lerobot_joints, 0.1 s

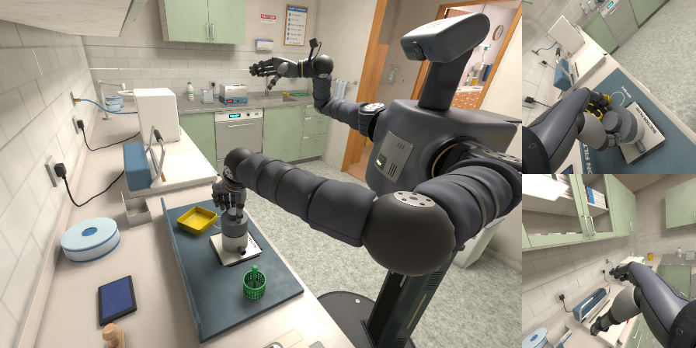R joints 74 76 -28 138 -134 89 -73, 479 -319 464, 81 28 -51, 52 -74 43, 96, tips 15 -12 123, 21 106 124, 4 106 125, -13 107 122, -28 104 102. L joints 96 35 -99 90 107 -49 -21, 564 51 143, 0 0 -100, -33 94 0, 48, tips 15 -15 125, 21 -78 126, 4 -78 125, -12 -79 122, -28 -81 110. Torso joints 742. Camera 541 604 550, -7 -89 -46, -100 6 4
{"right_j1.pos": 73.8, "right_j2.pos": 76.2, "right_j3.pos": -28.5, "right_j4.pos": 138.2, "right_j5.pos": -133.9, "right_j6.pos": 88.6, "right_j7.pos": -73.2, "right_grip.pos": 100, "right_thumb_x.pos": 14.9, "right_thumb_y.pos": -12.0, "right_thumb_z.pos": 123.1, "right_index_x.pos": 21.1, "right_index_y.pos": 105.6, "right_index_z.pos": 124.2, "right_middle_x.pos": 3.9, "right_middle_y.pos": 106.3, "right_middle_z.pos": 125.3, "right_ring_x.pos": -12.5, "right_ring_y.pos": 106.7, "right_ring_z.pos": 121.6, "right_little_x.pos": -28.2, "right_little_y.pos": 104.4, "right_little_z.pos": 102.2, "left_j1.pos": 95.5, "left_j2.pos": 34.6, "left_j3.pos": -98.7, "left_j4.pos": 90.2, "left_j5.pos": 107.1, "left_j6.pos": -49.4, "left_j7.pos": -20.9, "left_grip.pos": 50, "left_thumb_x.pos": 15.3, "left_thumb_y.pos": -15.0, "left_thumb_z.pos": 124.5, "left_index_x.pos": 20.8, "left_index_y.pos": -78.0, "left_index_z.pos": 125.8, "left_middle_x.pos": 3.9, "left_middle_y.pos": -78.3, "left_middle_z.pos": 125.3, "left_ring_x.pos": -12.4, "left_ring_y.pos": -79.0, "left_ring_z.pos": 121.8, "left_little_x.pos": -27.7, "left_little_y.pos": -81.1, "left_little_z.pos": 109.7, "t1.pos": 741.6}

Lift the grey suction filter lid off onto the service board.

{"right_j1.pos": 71.6, "right_j2.pos": 76.4, "right_j3.pos": -26.6, "right_j4.pos": 138.5, "right_j5.pos": -134.2, "right_j6.pos": 88.4, "right_j7.pos": -73.2, "right_grip.pos": 100, "right_thumb_x.pos": 14.9, "right_thumb_y.pos": -12.0, "right_thumb_z.pos": 123.1, "right_index_x.pos": 21.1, "right_index_y.pos": 105.6, "right_index_z.pos": 124.3, "right_middle_x.pos": 3.9, "right_middle_y.pos": 106.3, "right_middle_z.pos": 125.3, "right_ring_x.pos": -12.6, "right_ring_y.pos": 106.7, "right_ring_z.pos": 121.6, "right_little_x.pos": -28.2, "right_little_y.pos": 104.3, "right_little_z.pos": 102.2, "left_j1.pos": 86.9, "left_j2.pos": 30.1, "left_j3.pos": -86.1, "left_j4.pos": 79.1, "left_j5.pos": 113.7, "left_j6.pos": -66.3, "left_j7.pos": -49.4, "left_grip.pos": 50, "left_thumb_x.pos": 15.2, "left_thumb_y.pos": -15.1, "left_thumb_z.pos": 124.5, "left_index_x.pos": 20.7, "left_index_y.pos": -77.9, "left_index_z.pos": 125.8, "left_middle_x.pos": 4.0, "left_middle_y.pos": -77.7, "left_middle_z.pos": 125.2, "left_ring_x.pos": -12.3, "left_ring_y.pos": -79.1, "left_ring_z.pos": 121.8, "left_little_x.pos": -27.7, "left_little_y.pos": -81.2, "left_little_z.pos": 109.7, "t1.pos": 744.5}
